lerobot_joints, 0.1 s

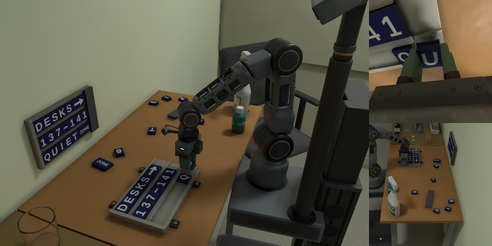R joints -27 -3 130 0 53 -142, 336 143 48, 1 0 -100, -18 -98 -1, 33. Torso joints 467. Base. Camera 111 970 690, 24 -84 -49, -96 -27 0
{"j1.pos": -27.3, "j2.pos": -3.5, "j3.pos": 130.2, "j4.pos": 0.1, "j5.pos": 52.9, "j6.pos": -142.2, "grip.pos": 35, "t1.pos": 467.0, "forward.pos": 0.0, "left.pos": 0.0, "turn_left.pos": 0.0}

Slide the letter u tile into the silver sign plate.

{"j1.pos": -28.1, "j2.pos": -2.9, "j3.pos": 131.2, "j4.pos": 0.1, "j5.pos": 51.3, "j6.pos": -145.9, "grip.pos": 26, "t1.pos": 467.0, "forward.pos": 0.1, "left.pos": 0.0, "turn_left.pos": 0.0}
